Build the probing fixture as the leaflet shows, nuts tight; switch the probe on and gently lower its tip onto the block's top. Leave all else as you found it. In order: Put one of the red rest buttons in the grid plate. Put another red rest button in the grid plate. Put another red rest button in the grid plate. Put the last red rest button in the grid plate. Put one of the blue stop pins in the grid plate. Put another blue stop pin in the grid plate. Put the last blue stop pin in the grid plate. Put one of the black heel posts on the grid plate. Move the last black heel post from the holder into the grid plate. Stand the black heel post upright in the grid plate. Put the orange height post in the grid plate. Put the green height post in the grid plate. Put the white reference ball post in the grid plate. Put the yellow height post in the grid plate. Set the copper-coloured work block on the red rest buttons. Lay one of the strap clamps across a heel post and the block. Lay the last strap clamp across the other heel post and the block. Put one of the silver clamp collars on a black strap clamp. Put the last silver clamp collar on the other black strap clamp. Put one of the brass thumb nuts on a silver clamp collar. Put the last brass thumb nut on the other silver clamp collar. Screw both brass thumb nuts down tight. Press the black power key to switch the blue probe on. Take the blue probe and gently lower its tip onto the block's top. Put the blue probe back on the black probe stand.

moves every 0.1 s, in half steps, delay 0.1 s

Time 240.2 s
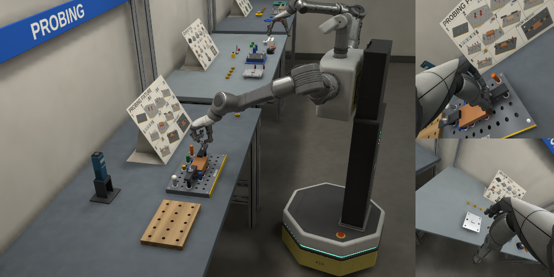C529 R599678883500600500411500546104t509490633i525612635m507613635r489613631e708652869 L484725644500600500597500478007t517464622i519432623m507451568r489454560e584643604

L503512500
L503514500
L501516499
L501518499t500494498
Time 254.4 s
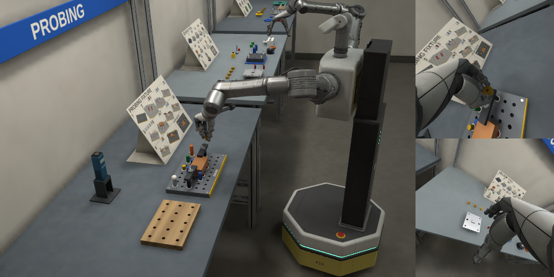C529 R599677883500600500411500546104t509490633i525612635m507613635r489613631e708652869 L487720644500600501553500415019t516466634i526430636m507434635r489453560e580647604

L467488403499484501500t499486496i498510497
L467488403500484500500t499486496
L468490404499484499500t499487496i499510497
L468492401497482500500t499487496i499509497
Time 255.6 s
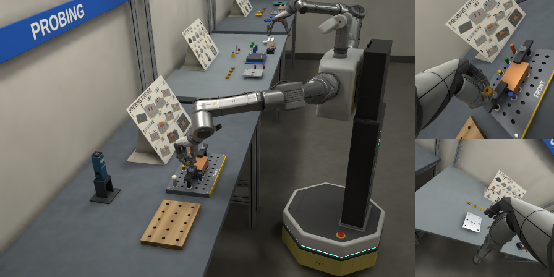C529 R599677883500600500411500546104t509490633i525612635m507613635r489613631e708652869 L471722599500600500573500432018t516466634i526430636m507434635r489453560e569658604

Lt498491497
Lt498490497
Lt498490498
Lt498490498m500502499
Lt498490498
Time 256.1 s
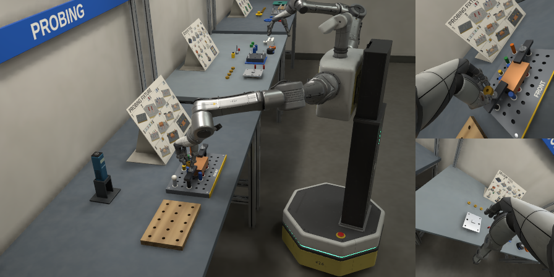C529 R599677883500600500411500546104t509490633i525612635m507613635r489613631e708652869 L471722599500600500573500432019t516467634i526430636m507433635r489453560e569658604

Lt498490497
Lt498491497
L503496503t498491497m500501499
L504496504t498491498
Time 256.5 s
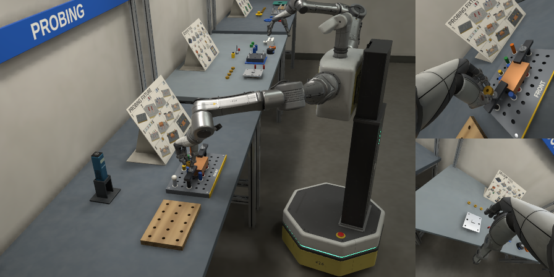C529 R599677883500600500411500546104t509490633i525612635m507613635r489613631e708652869 L471722599500600500573500432019t516467634i526430636m507434635r489453560e570658604

Lt498490498
Lt498490498
Lt498490497
Lt498490497
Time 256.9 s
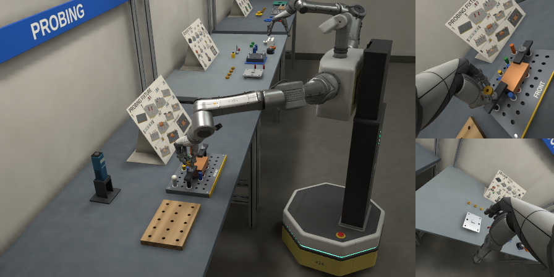C529 R599677883500600500411500546104t509490633i525612635m507613635r489613631e708652869 L472721600500600500573500432019t516467635i526430636m507433634r489453560e570657604

Lt498491497
L504498498t498491497
L504500498t498490497
Lt498490497
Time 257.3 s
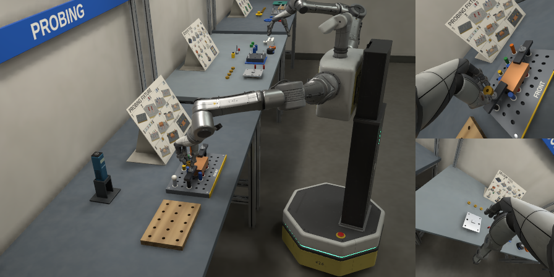C529 R599677883500600500411500546104t509490633i525612635m507613635r489613631e708652869 L472722600500600500573500432019t516467634i526430636m507433634r489453560e570657604

L504502501t498490497
L504506501t498490498
L503508500t498490498
L503510500t498490498
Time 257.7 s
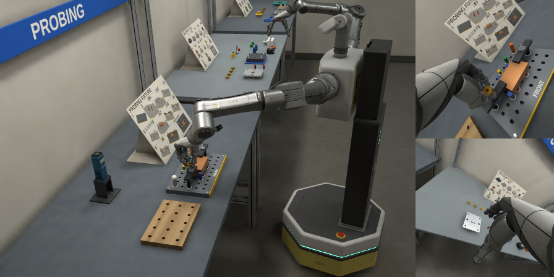C529 R599677883500600500411500546104t509490633i525612635m507613635r489613631e708652869 L472723600500600500573500432019t516467634i526430636m507433634r489453560e570658604

L501512501t499495498i499504499m500501500
L501508501t500499499i500501500m500501500
Lt500500499i500499500m500499500
L504498501t500500499
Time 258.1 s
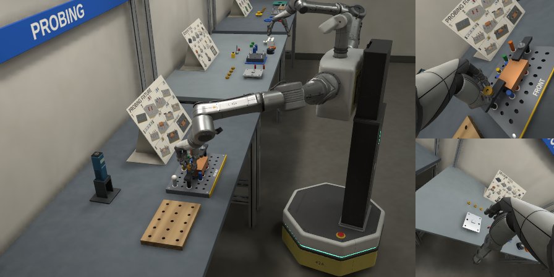C529 R599677883500600500411500546104t509490633i525612635m507613635r489613631e708652869 L472726599500600500573500432020t515468634i526430636m507433635r489453560e569658604

Lt500501500i500498500m500498500
Lm500498500
Lt499504500i500495500m500495500
Lt499505500i500496500m500492500r500502505
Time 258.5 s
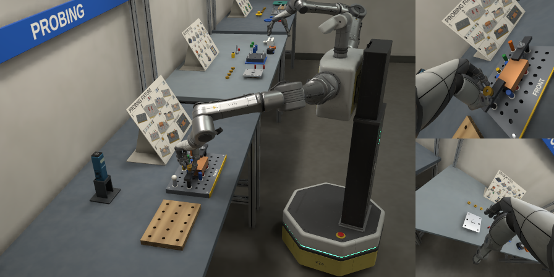C529 R599677883500600500411500546104t509490633i525612635m507613635r489613631e708652869 L472726600500600500573500432024t515469634i526428636m507431635r489453560e569658604

Lm500494501
Lt500502500m500497501r500501506
Lr500501506
R504496501 L501496501m500501500r500501505
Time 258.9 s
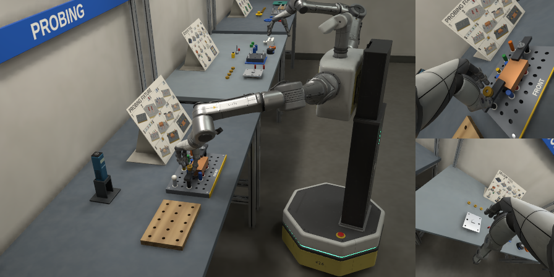C529 R599677883500600500411500546104t509490633i525612635m507613635r489613631e708652869 L472726600500600500573500432034t515474634i526424636m507424635r489455566e569658604

R504488501e500484497 L501488501i499501500r500501504e497494500
R503476500e500472497 L503474500e497480500
R503464500e500460497 L503462500e497466500
R504456501e500450497 L503452500e497460500
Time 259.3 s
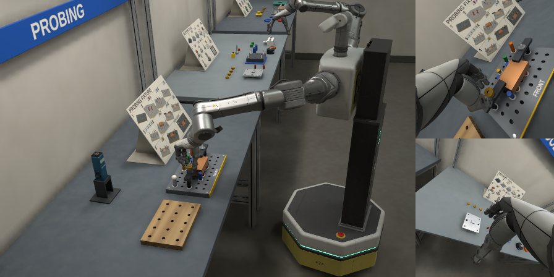C529 R599674883500600500411500546104t509490633i525612635m507613635r489613631e708647869 L472722600500600500573500432033t515474634i525425636m507425635r489456571e570654604

R504446501e500442494 L503444500e499456501
R503448500e500444494 L503446500e499456501
R504456498e500450497 L501452501e497460500
R504460501e500456497 L501458501e497462500
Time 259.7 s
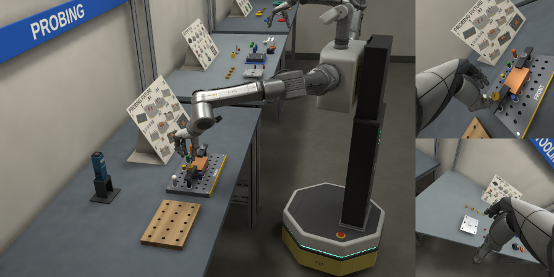C529 R599663883500600500411500546104t509490633i525612635m507613635r489613631e708636868 L472711600500600500573500432033t515474634i525425636m507425635r489456571e570644604

R504458501e500456497 L503458500e497462500
R504460501e500454497 L503456500500500500500e499462501
R503460500e499458499 L504460501e497462500
R503462500e499458499 L504462501e497462500
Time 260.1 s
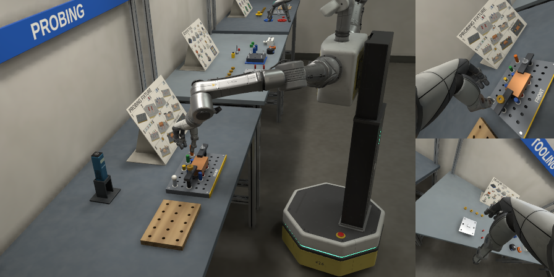C529 R599654883500600500411500546104t509490633i525612635m507613635r489613631e708627868 L472702599500600500573500432033t515474634i525425636m507425635r489456571e570635604

R504460501e500456497 L501456501e497462500
R504460501e501456499 L501458501e497464500
R504462501e500456497 L503460500e497462500
R503460500e499456499 L503460500e497462500
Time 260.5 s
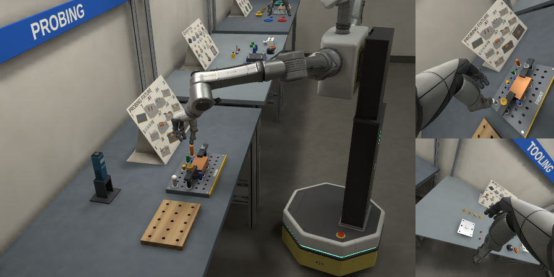C529 R599645883500600500411500546104t509490633i525612635m507613635r489613631e708618868 L472693600500600500573500432033t515474634i525425636m507425635r489456571e570626604

R504462498e500458500 L501458501e497462500
R506472500e502468504 L503468500e497464500
R504482501e500480503 L504482501e497478500
hold
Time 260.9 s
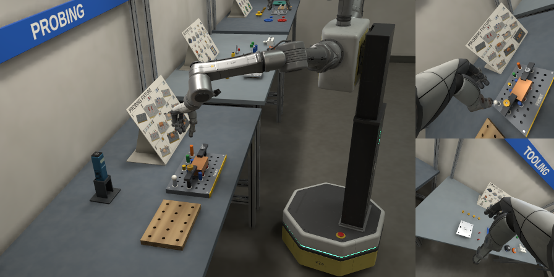C529 R599638883500600500411500546104t509490633i525612635m507613635r489613631e708612869 L472686599500600500573500432033t515474634i525425636m507425635r489456571e569619604

hold
L503494500
hold
L503496500
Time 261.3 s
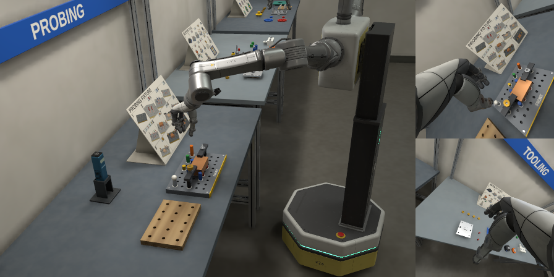C529 R599638883500600500411500546104t509490633i525612635m507613635r489613631e708612869 L472686600500600500573500432033t515474634i525425636m507425635r489456571e569619604

B501501502
B505506508
B512513518
B519520528
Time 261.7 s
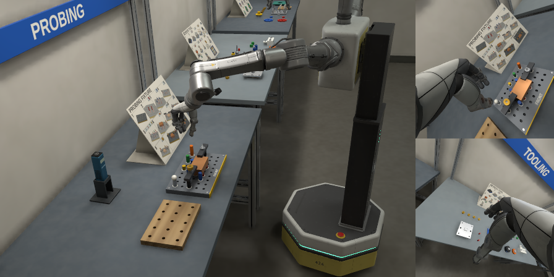C529 R595638881500600500410500544104t509490633i525612635m507613635r489613631e700612869 L473685596500600500574500433033t515474634i525425636m507425635r489456571e569619600

B524527538
B529534547
B534539554
B538544560
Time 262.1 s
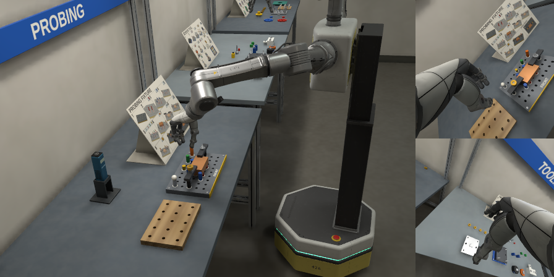C529 R560638865500600500405500533104t509490633i525612635m507613635r489613631e663612866 L474686567500600500582500443033t515474634i525425636m507425635r489456571e570619581

B540548565
B542550569
B543551570
B543552571
